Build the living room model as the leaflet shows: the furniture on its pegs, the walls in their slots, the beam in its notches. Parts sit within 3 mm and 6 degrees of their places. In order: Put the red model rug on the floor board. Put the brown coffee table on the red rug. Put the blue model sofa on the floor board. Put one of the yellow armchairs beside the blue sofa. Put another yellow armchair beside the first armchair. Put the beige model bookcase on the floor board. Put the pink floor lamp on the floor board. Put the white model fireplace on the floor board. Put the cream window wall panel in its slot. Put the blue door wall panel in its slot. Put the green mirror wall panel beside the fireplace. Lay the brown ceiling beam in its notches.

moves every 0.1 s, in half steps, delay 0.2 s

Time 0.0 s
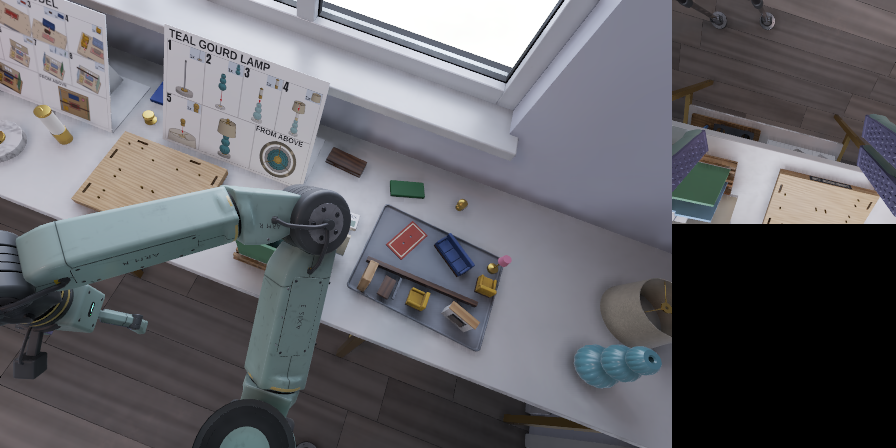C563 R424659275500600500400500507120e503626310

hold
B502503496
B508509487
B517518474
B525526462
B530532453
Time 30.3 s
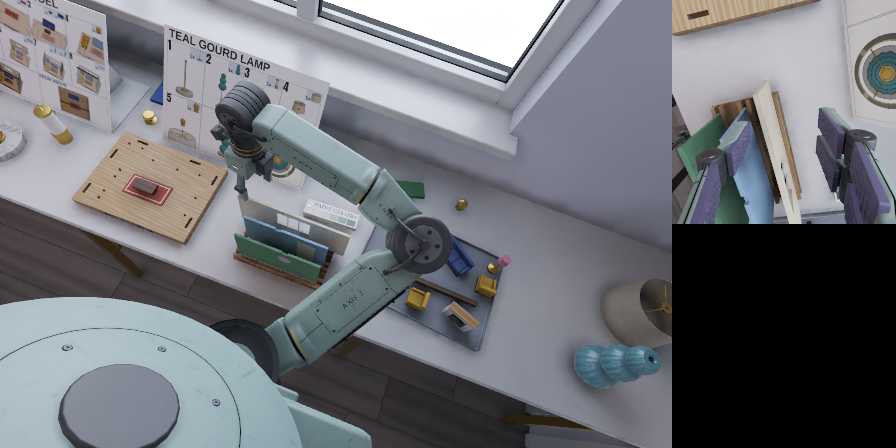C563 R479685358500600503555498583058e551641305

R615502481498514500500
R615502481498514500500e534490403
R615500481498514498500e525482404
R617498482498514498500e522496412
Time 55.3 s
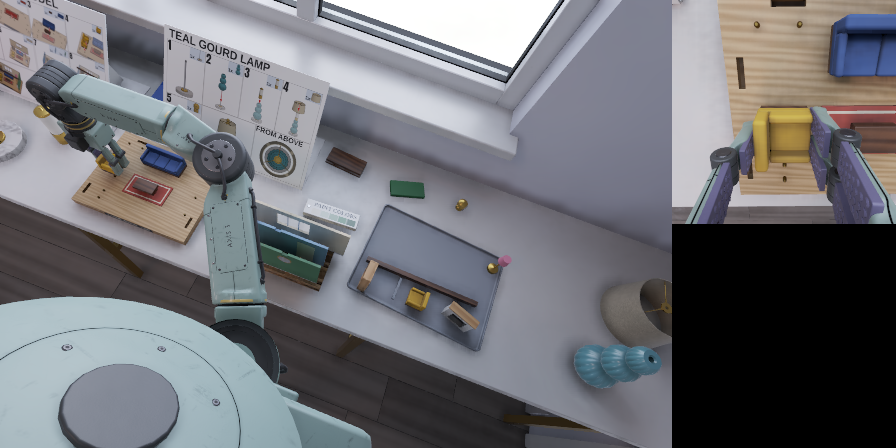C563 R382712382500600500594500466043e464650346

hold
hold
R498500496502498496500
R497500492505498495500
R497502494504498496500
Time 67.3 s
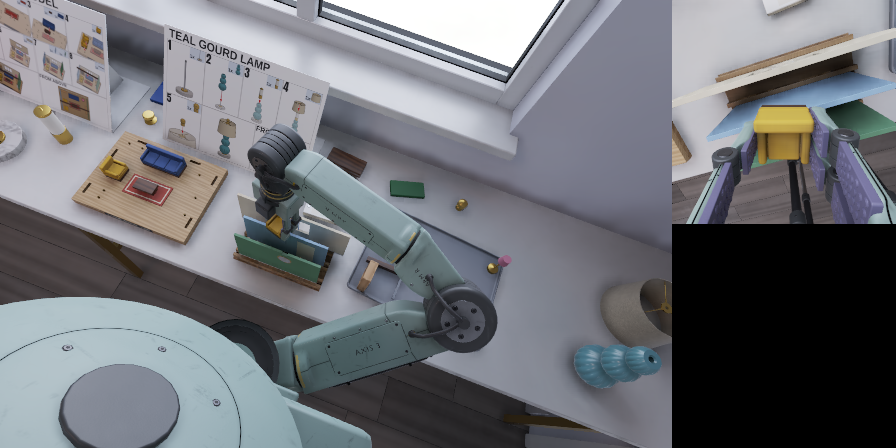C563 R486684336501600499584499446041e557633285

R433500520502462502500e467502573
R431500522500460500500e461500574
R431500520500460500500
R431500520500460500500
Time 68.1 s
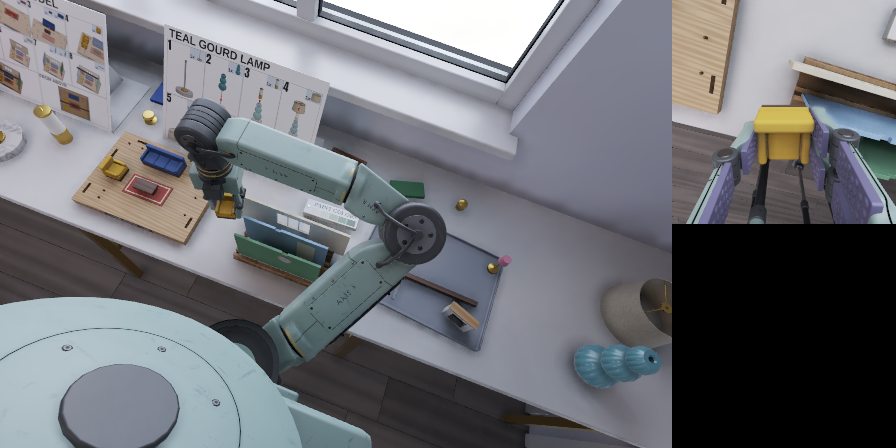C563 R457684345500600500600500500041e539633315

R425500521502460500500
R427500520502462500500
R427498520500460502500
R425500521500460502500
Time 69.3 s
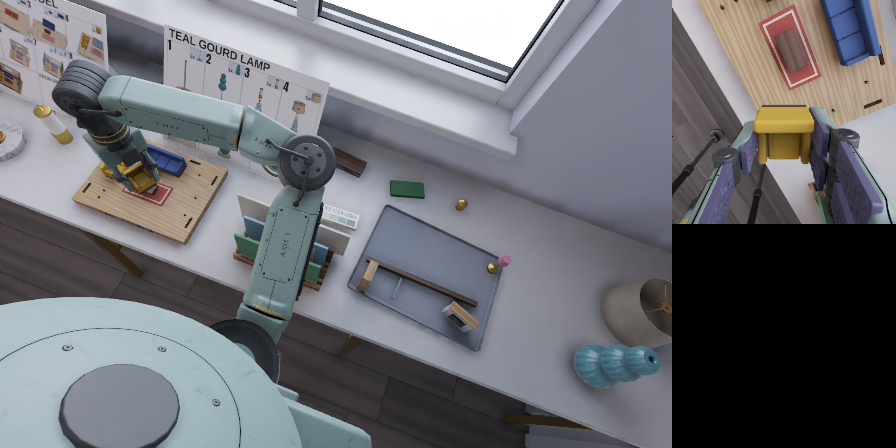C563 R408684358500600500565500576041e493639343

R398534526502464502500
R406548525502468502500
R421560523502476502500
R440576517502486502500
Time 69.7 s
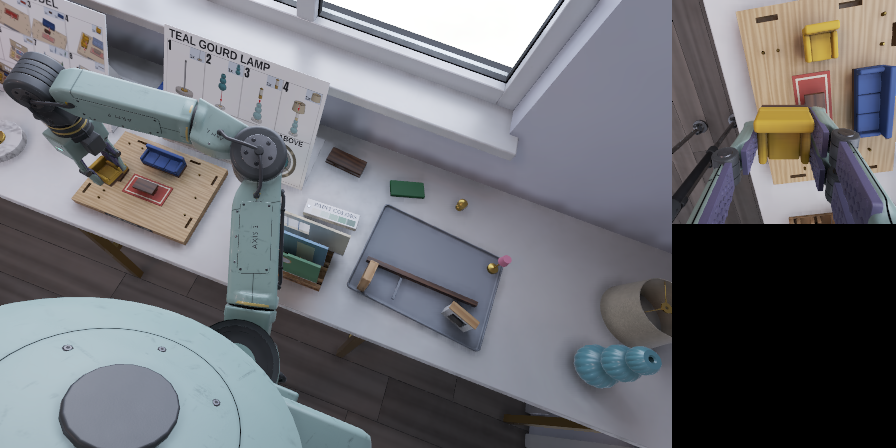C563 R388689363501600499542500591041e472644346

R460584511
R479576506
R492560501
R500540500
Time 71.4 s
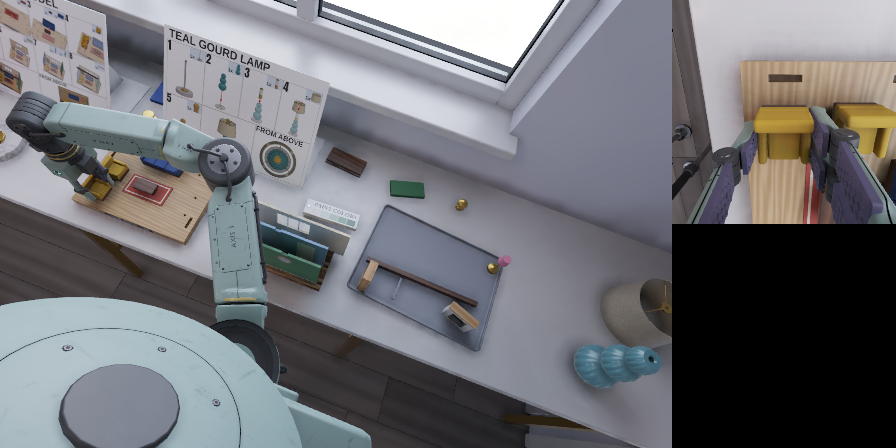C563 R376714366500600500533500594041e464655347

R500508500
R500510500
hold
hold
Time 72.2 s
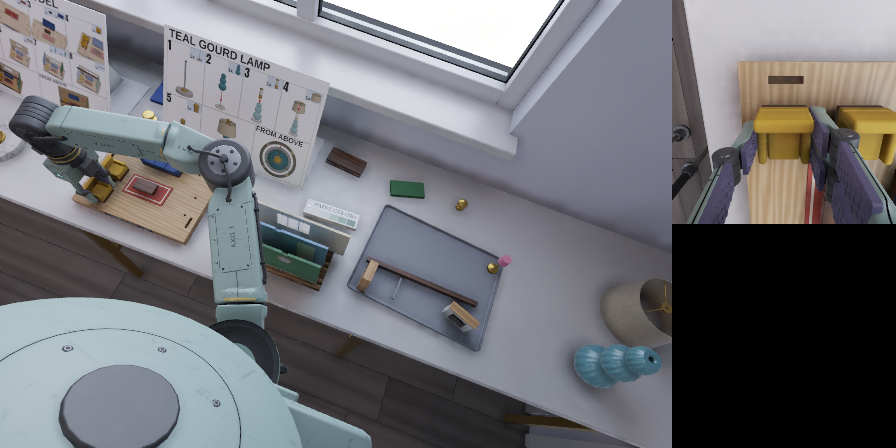C563 R376716366500600500533500594045e464656347

hold
hold
R500476500
R504450498
R512424497
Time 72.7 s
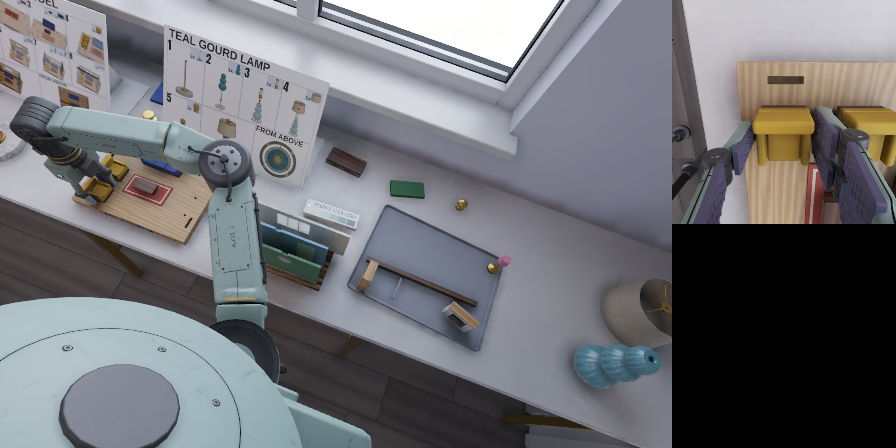C563 R376716366500600500533500594051e464656347

R525418495500502500483
R539420493500506500500
R556430488498508500500
R572438484498514500500
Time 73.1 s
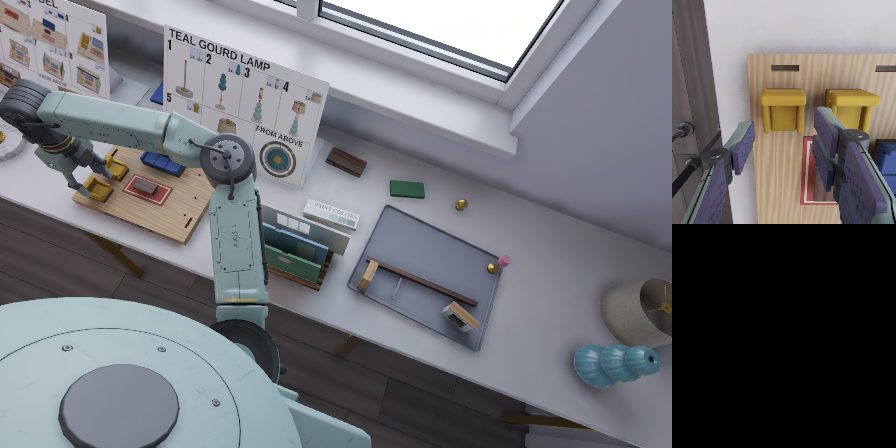C563 R379701365500600500534500594050e469648346

R585450480498518498500
R597462477500524498500e594480491
R606472474500528498500
R612482473498530500500
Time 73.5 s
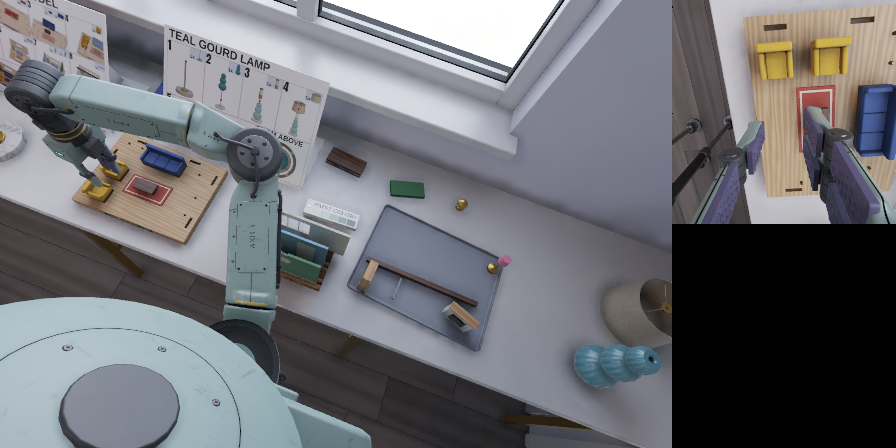C563 R394689361500600500544500590034e485641345

R612492471498532500500
R614498471498534500500
R614500471498536498500
R614500471496538498500
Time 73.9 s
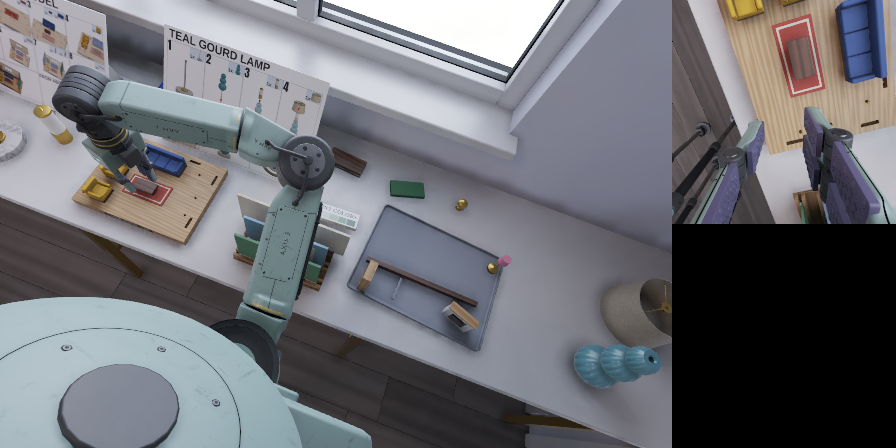C563 R420686355499600501565500576034e508639339

R614500469498538498500
R612500469498538500500
R612500469498540500500e597510427
R608500470498540500500
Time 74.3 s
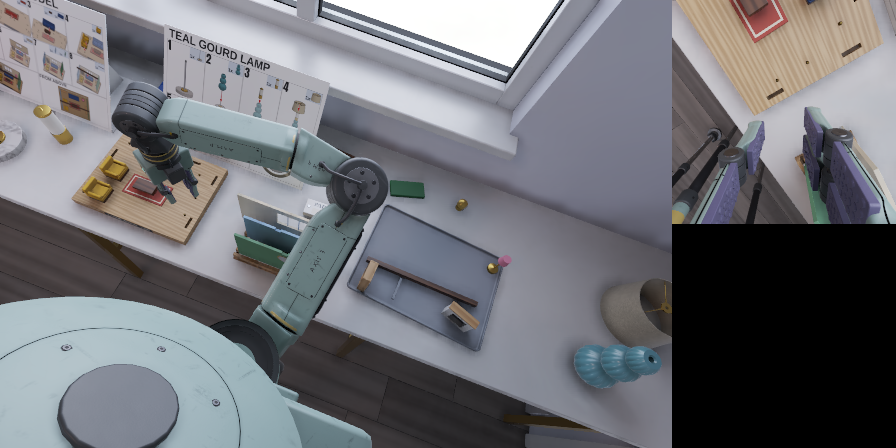C563 R444685349500600501583500556034e530638326

R608502470498540498500
R610502469498540498500
R611500467498540498500
R611500467498540500500
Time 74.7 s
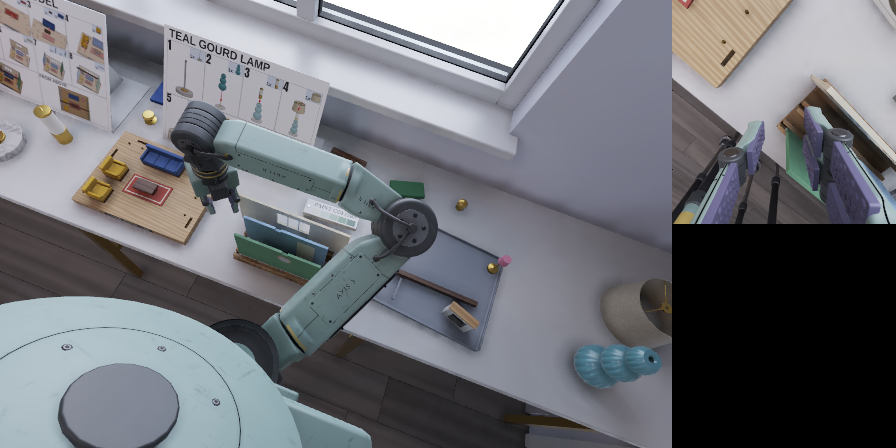C563 R463685343500600501594500534034e548640308

R611500467498540500500
R611500467498538500500e547506377
R613500465498538498500e536494365
R609500466500534498500e525500372
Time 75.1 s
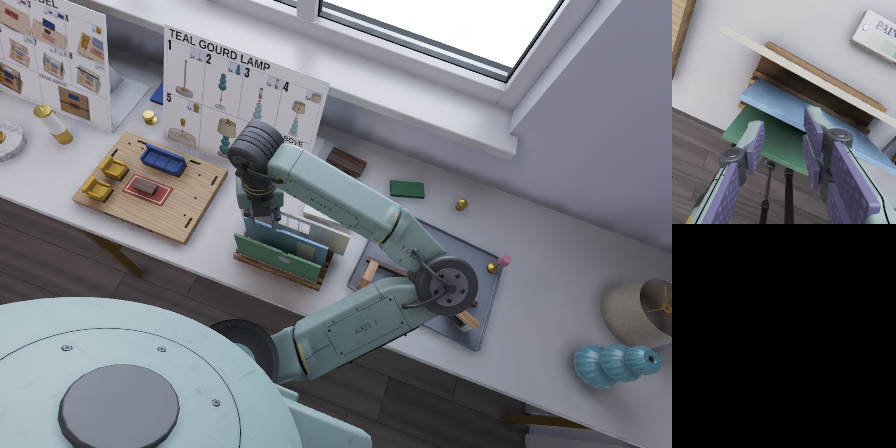C563 R486685336500600500600500507034e561643284

R611500467500534498500e518510377
R611500465500534500500e503496373
R611502463498532500500e494494380
R609502465498528498500e490502396
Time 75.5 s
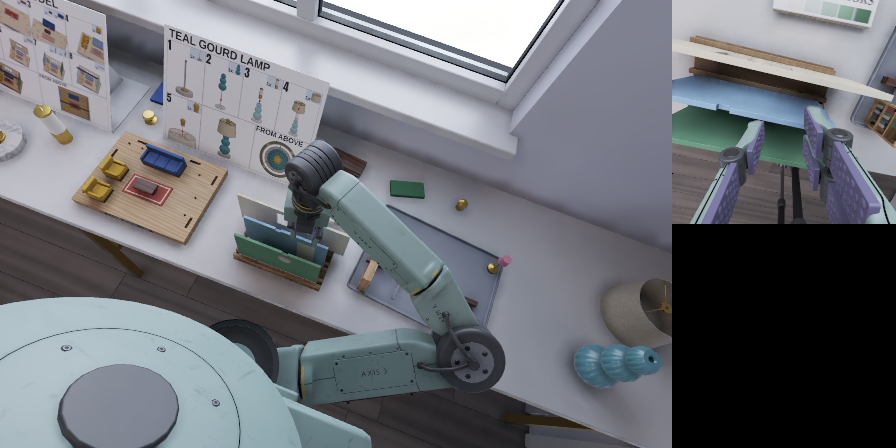C563 R509685329500600501598500482034e565644257

R609508465500526498500e479494401
R600522468500522498500e480498413
R586534470500516498500e487516436
R559544481e497528461
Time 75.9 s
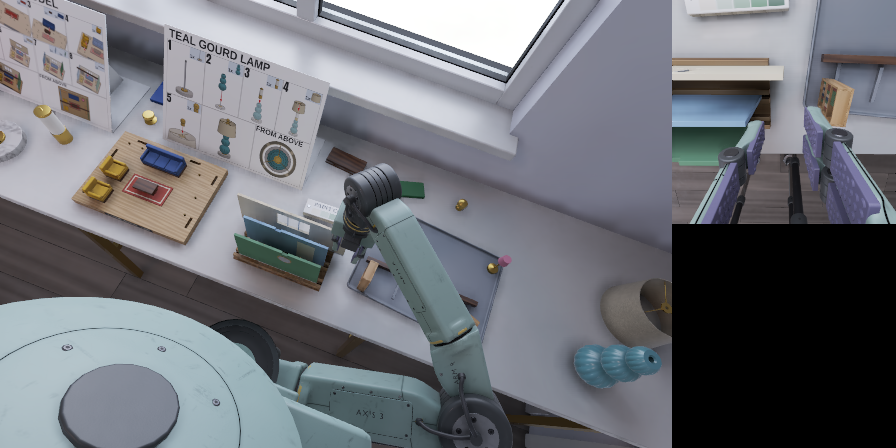C563 R531687321500600500593501462034e562643236

R529546491
R510530497
hold
R500500500
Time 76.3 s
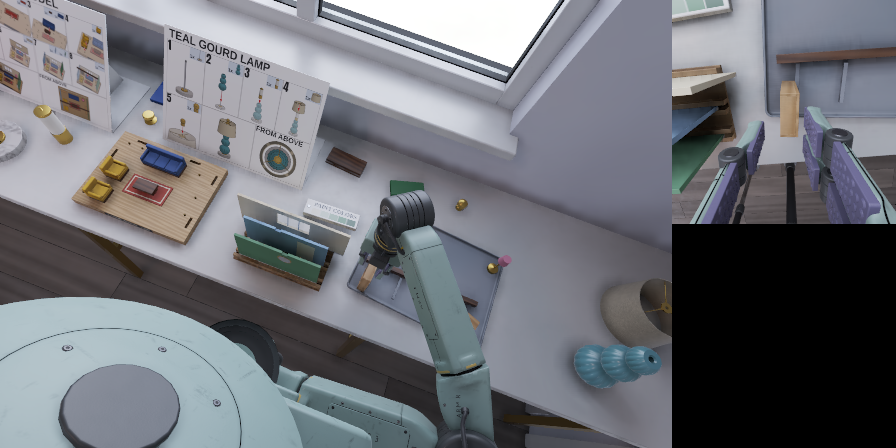C563 R542695318500600500591500458034e561648230

hold
R500502500
R502512500
R504528500
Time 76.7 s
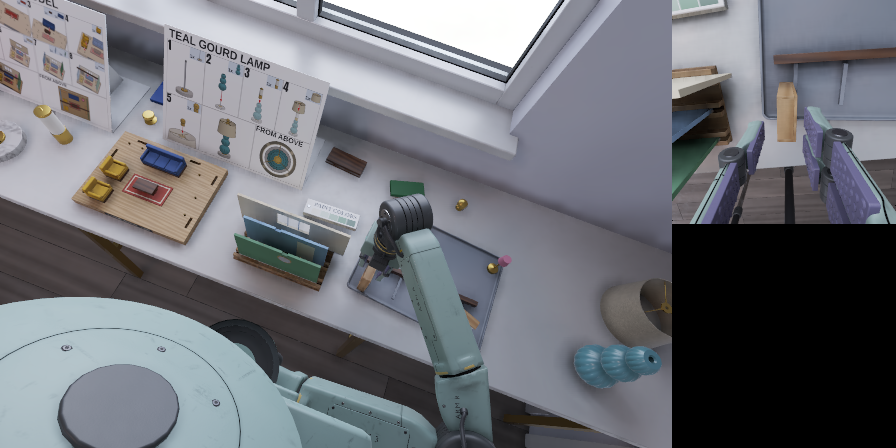C563 R542696318500600500591500458034e561648230

R504550500
R502562500
R500548500
R500524500500502500500
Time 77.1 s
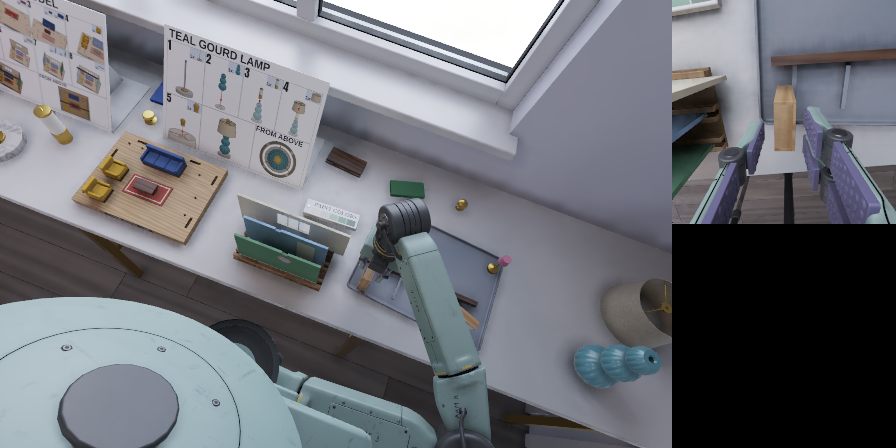C563 R543703318500600500591500458034e562653230

R500508500
hold
hold
R500500500500498500477
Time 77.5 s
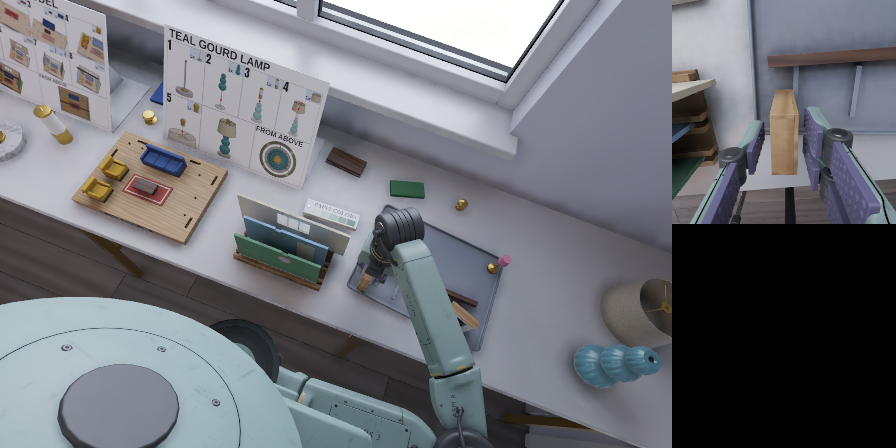C563 R543708318500600500590500457034e563654230

hold
hold
hold
hold
hold
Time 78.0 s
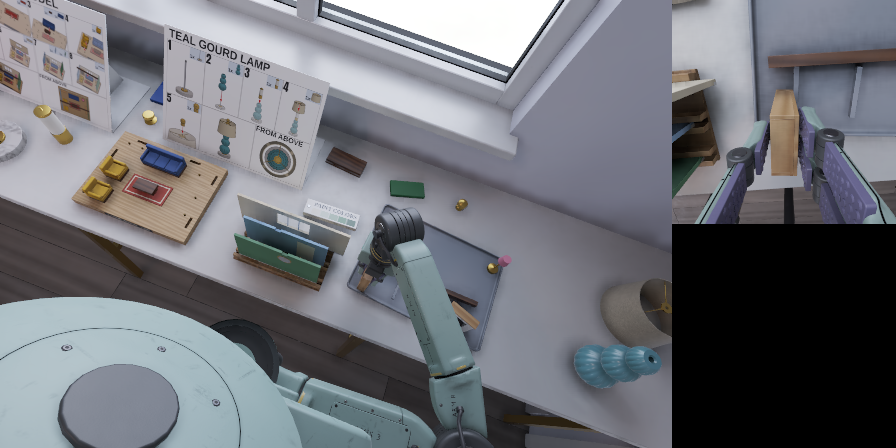C563 R543708318500600500591500458020e563654230

hold
hold
R500502500500500500490
hold
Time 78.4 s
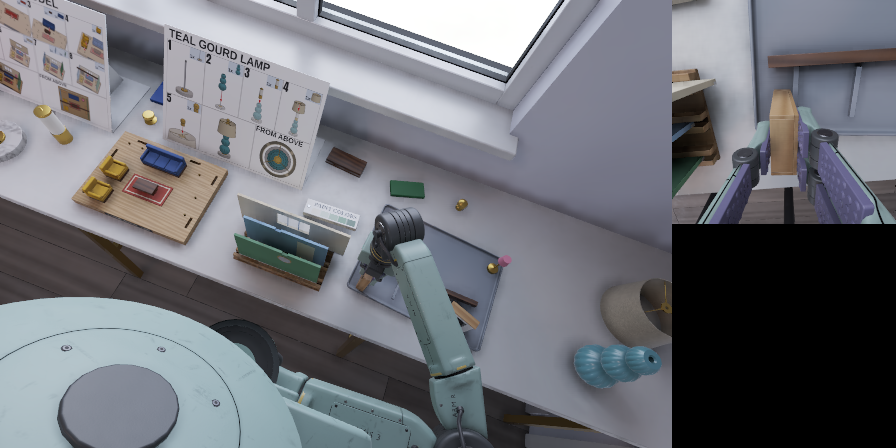C563 R543708318500600500591500458018e563654230

hold
hold
hold
R500478500
R500450500
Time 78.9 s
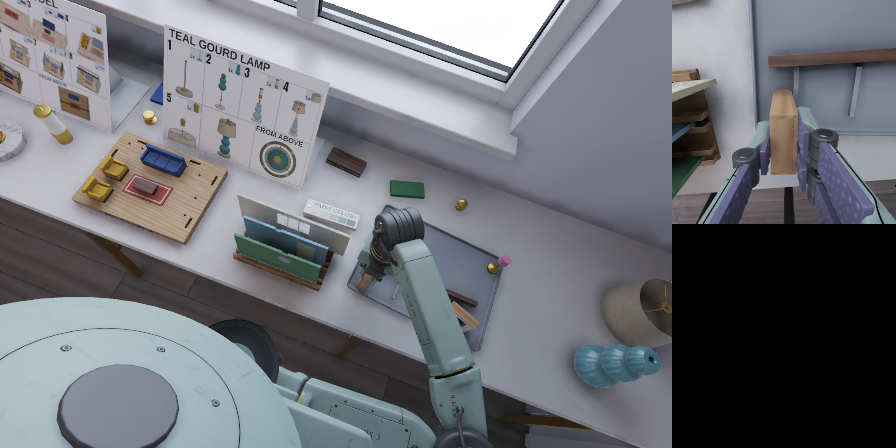C563 R543708318500600500591500458018e562654230

R498416502
R494396503
R485384508
R478388512
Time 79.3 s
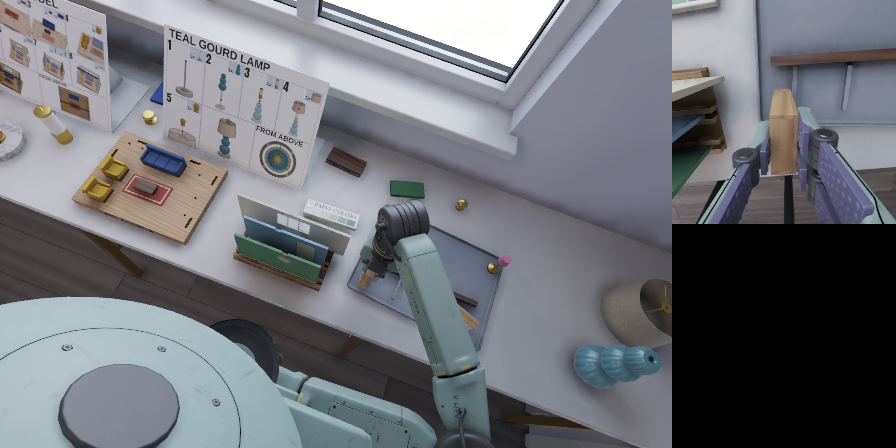C563 R543696318500600500591500458018e561646231

R468410518498496502500
R457430525498492502500
R439460535500488500500
R424484543500482500500
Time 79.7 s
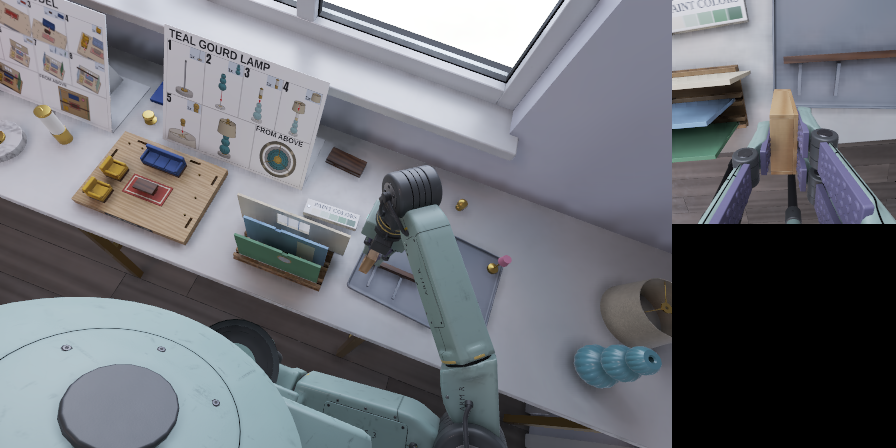C563 R537675321500600500591500459018e559635238

R410498550500476500500
R401500555500472502500
R399500557502470502500e496484604
R394500558502468502500e501510625
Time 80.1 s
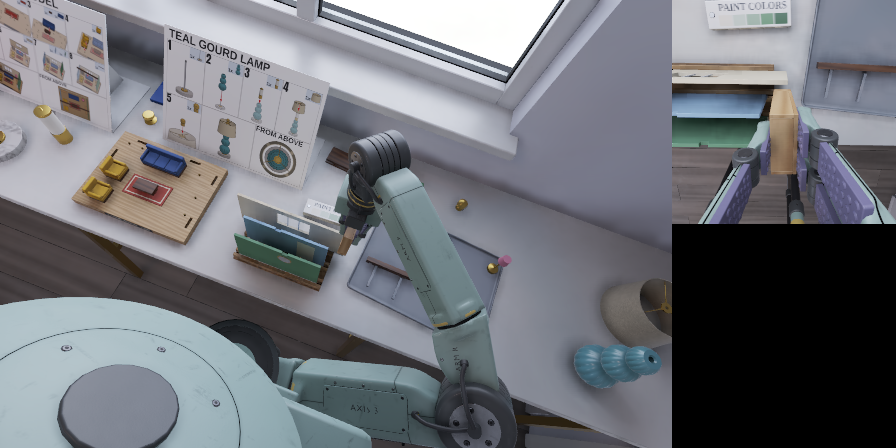C563 R521671330501600499596499472018e559629254

R396502558502466500500e493512628
R394502560500464500500
R394500560500464500500e464490617
R394500558502462502500e461514628
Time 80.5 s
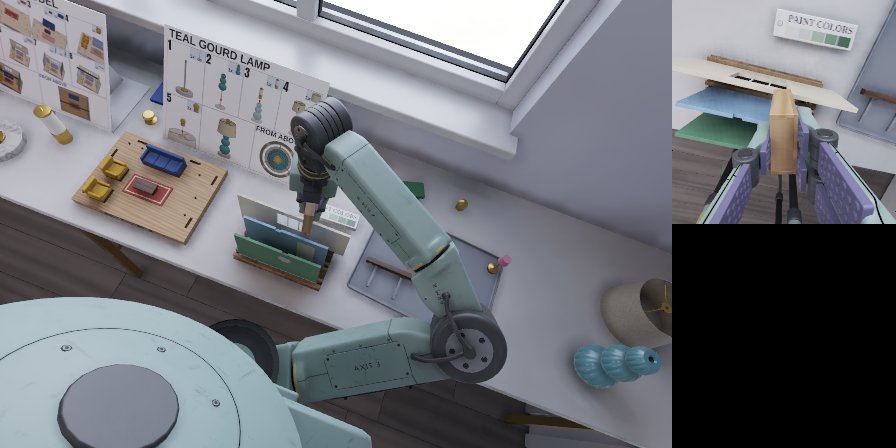C563 R500671342501600499600499495018e557629279

R399502557502462502500e455522622
R398502559502462502500e442512612
R398500559502462500500
R396498558502460500500
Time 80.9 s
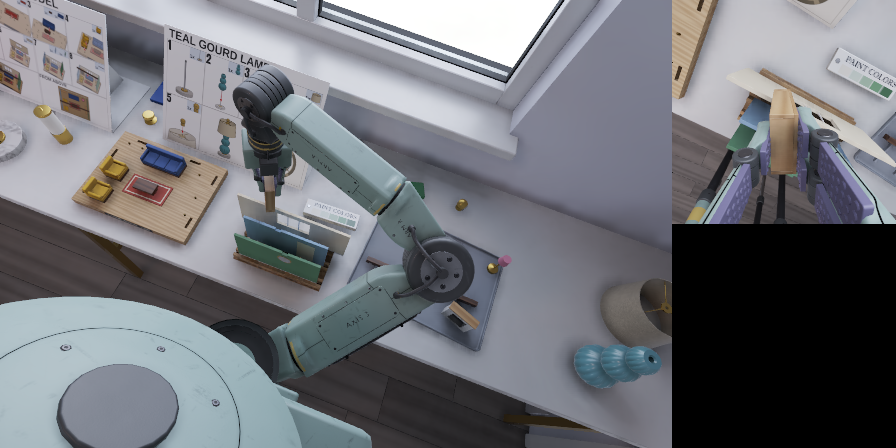C563 R478671354500600499598500522018e546630304

R396500558502460500500
R398500559502460502500
R396500558502460502500
R396500558502460500500
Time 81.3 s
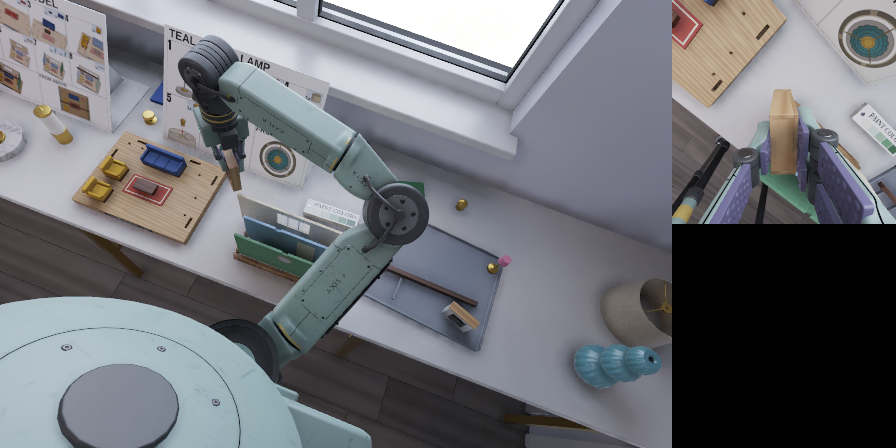C563 R456671366501600499587500549018e529630323

R396500560502462500500
R396502560502464502500
R398502560502464502500
R398504560504464500500
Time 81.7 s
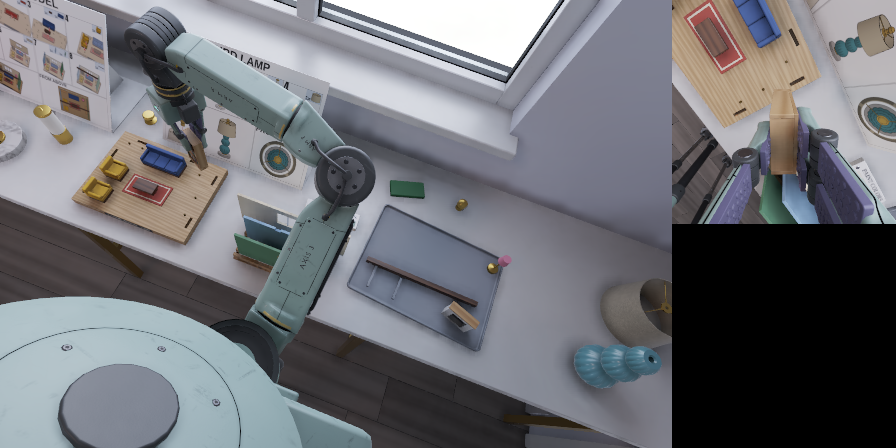C563 R435671378501600498571501571018e507632336

R396508560504468500500
R398514559504470500500
R400522559502472502500
R407534555502476502500
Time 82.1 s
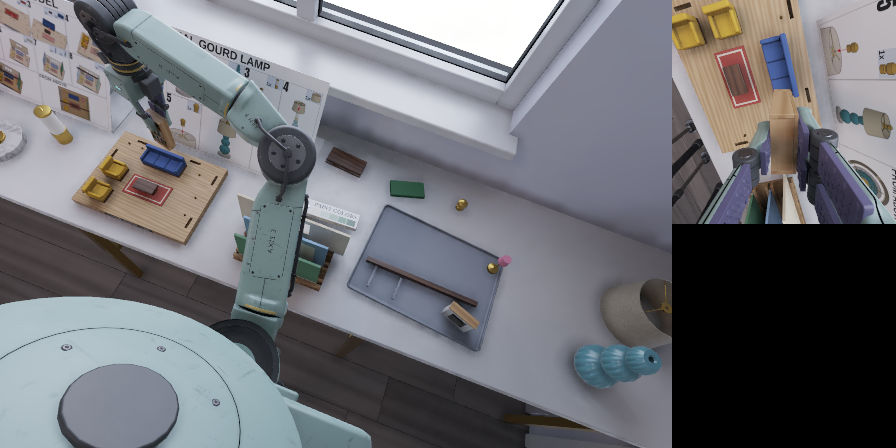C563 R413672390501600499551501586018e482635343

R419548551504480500500
R430560544504484500500
R448576534
R465584524
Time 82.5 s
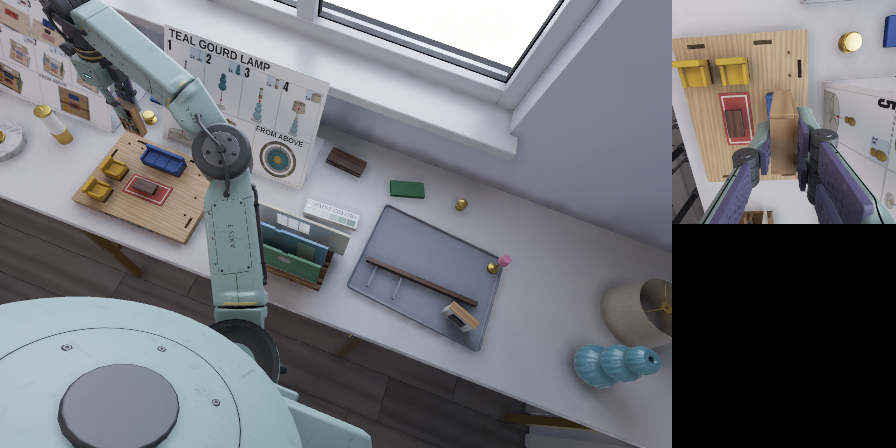C563 R394680400500600499536501593018e457642343

R484578516502500500500
R497562508
R502538502
R504518502
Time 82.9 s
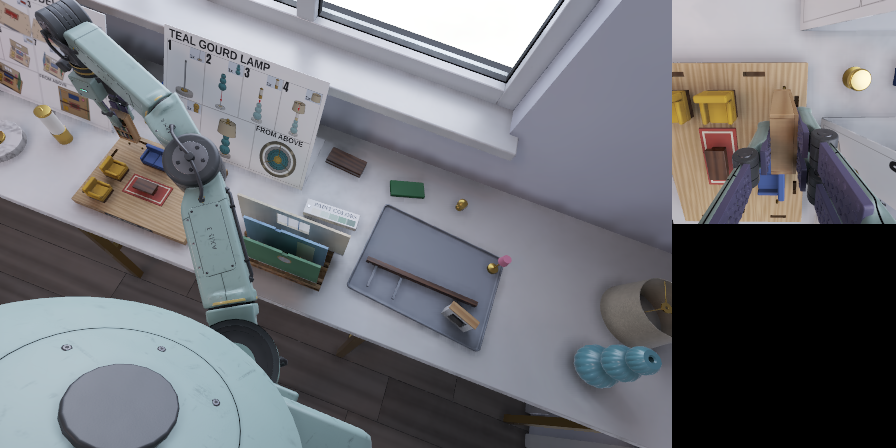C563 R387696404500600499534501594018e453650344

R502506502
hold
R500500500
hold
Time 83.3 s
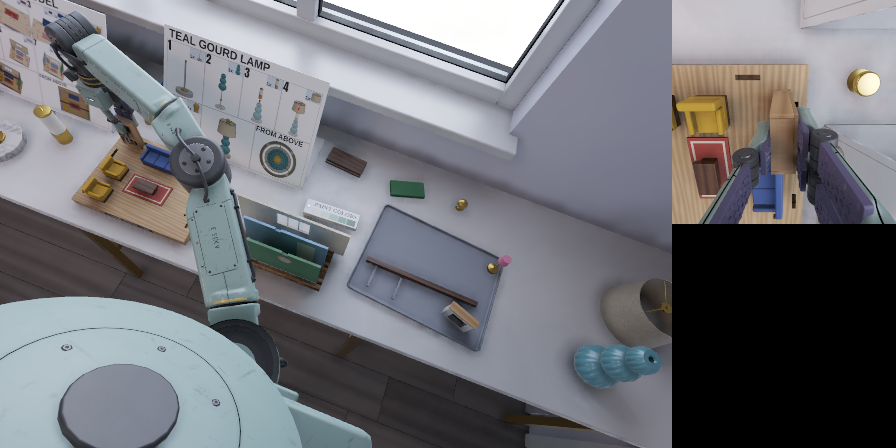C563 R388700404500600500534500594018e454652344

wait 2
R500500498504498498500
R499500494506498497500
R500502496
R500504498
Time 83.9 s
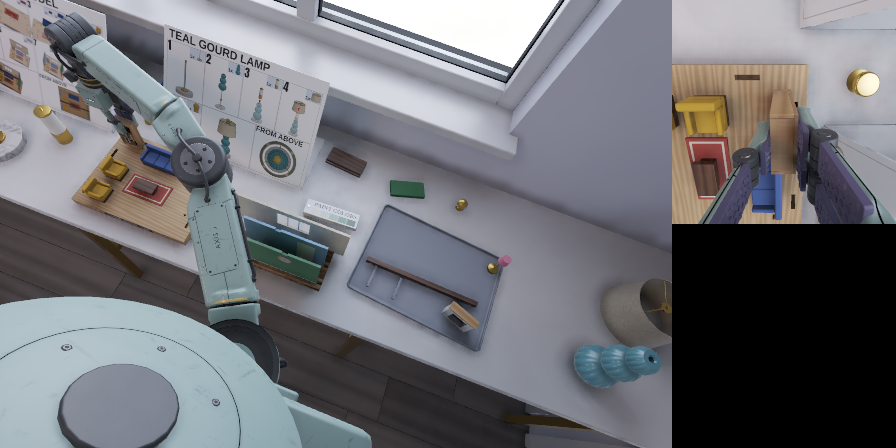C563 R388700404501600502533498594018e455651345

R500508500
R500508500
R500508500
R500510500
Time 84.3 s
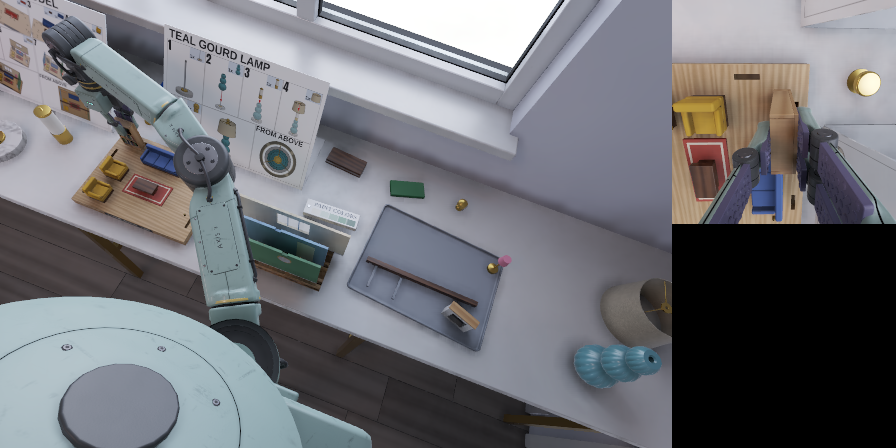C563 R388701404502600502533497594018e455651345

R500510500
R500508500
R500508500
hold
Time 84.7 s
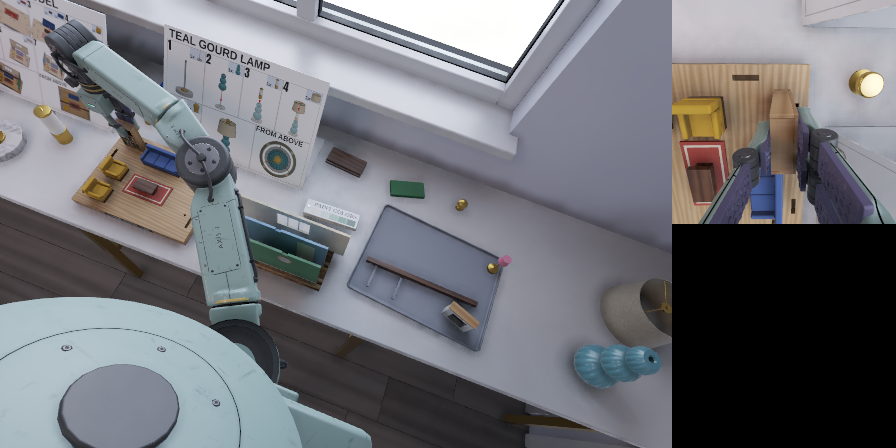C563 R388703404501600503533497594018e456652345

hold
R500508500500500498511
hold
hold
hold
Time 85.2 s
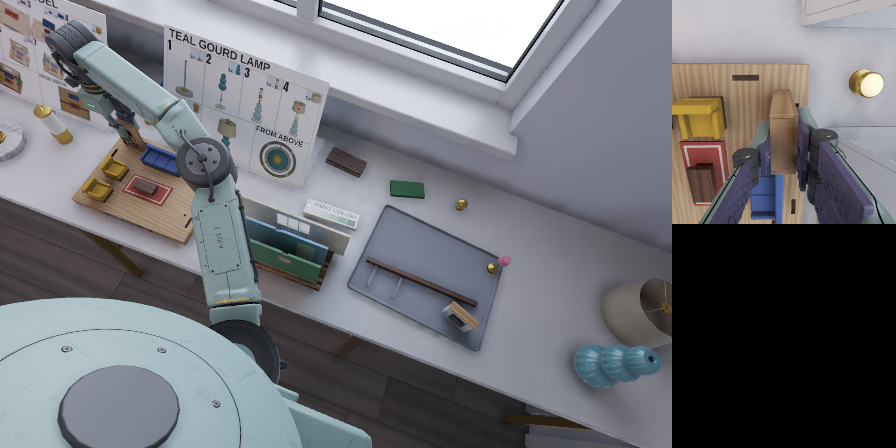C563 R388702404501600503533497594019e456652345

hold
hold
hold
hold
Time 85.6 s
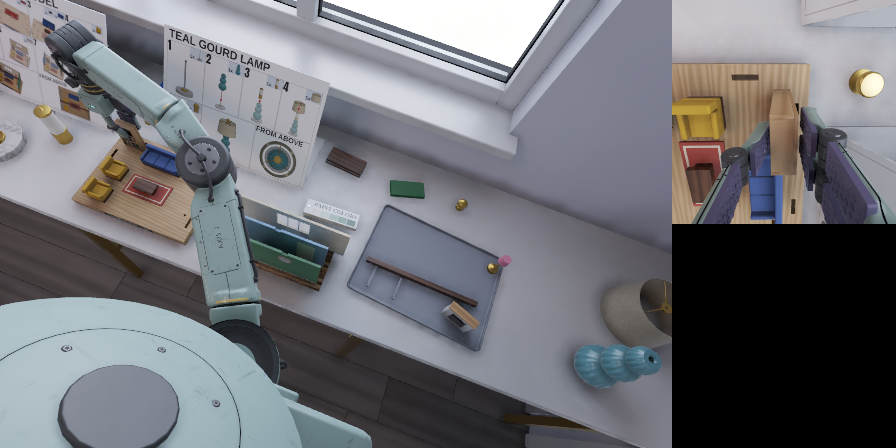C563 R388703404502600503533497594028e456652345

R500482500
R504458498
R515438496
R531438492500500500511
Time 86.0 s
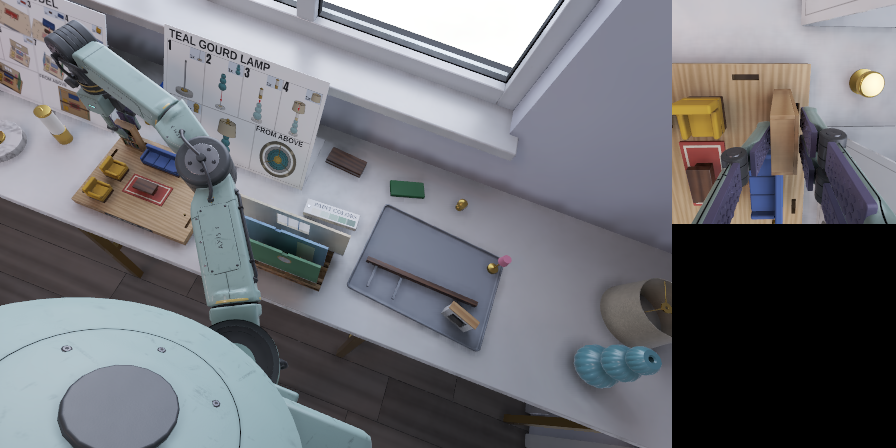C563 R388701404502600503533497594028e455650345

R554462486
R575486477
R596498471498498500500
R606500468498496502500e629482497
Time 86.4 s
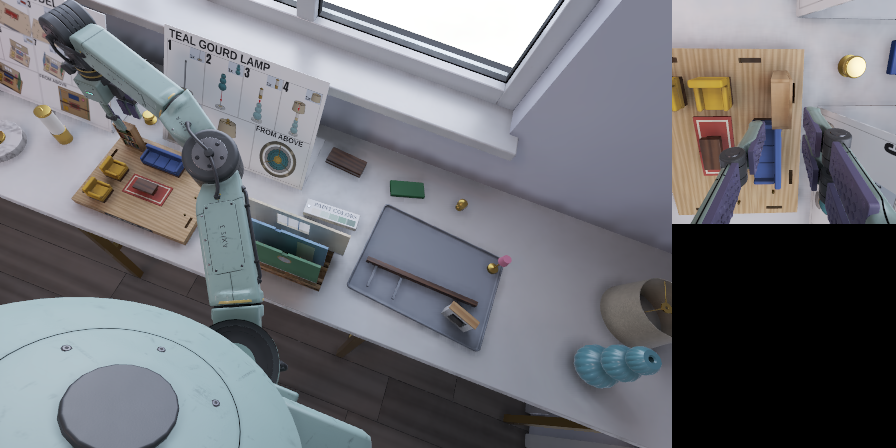C563 R396691401502600503533496594040e469645346

R611500467498496502500e626484489
R615500465
R609500466496496500500
R609502466
